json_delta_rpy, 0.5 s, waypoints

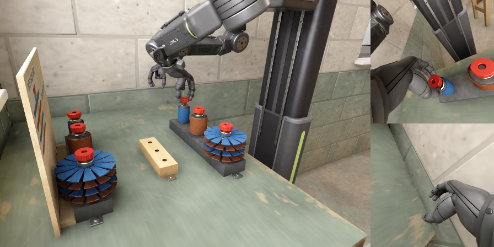R 292 -344 112, 1 -2 -100, 54 -84 3, 41, tips 12 12 104, 20 66 105, 5 66 105, -8 34 56, -18 33 50. L 292 -88 126, 0 1 -100, 94 34 0, 33, tips 12 -16 104, 20 -62 106, 6 -62 105, -9 -36 47, -18 -35 43. Base. Camera 658 595 358, -44 -81 -39, -88 46 4

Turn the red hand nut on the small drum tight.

{"right": {"position": {"x": -0.1, "y": -0.5, "z": -0.1}, "thumb": {"thumb_x": 0.1, "thumb_y": -0.2, "thumb_z": 0.0}, "index": {"index_x": 0.0, "index_y": 0.1, "index_z": 0.0}, "middle": {"middle_x": 0.0, "middle_y": -0.4, "middle_z": -0.1}, "ring": {"ring_x": 0.0, "ring_y": -0.1, "ring_z": 0.0}, "little": {"little_x": 0.2, "little_y": -0.7, "little_z": 0.2}}, "left": {"position": {"x": 0.5, "y": -1.0, "z": 0.0}, "rotation": {"roll": -0.2, "pitch": -0.2, "yaw": 65.2}, "grip": 0.47, "thumb": {"thumb_x": 0.8, "thumb_y": 1.0, "thumb_z": 0.0}, "index": {"index_x": 0.0, "index_y": -2.8, "index_z": 0.0}, "middle": {"middle_x": 0.0, "middle_y": -2.2, "middle_z": 0.0}, "ring": {"ring_x": 0.0, "ring_y": 1.6, "ring_z": 5.2}, "little": {"little_x": 0.0, "little_y": 2.0, "little_z": 4.0}}}
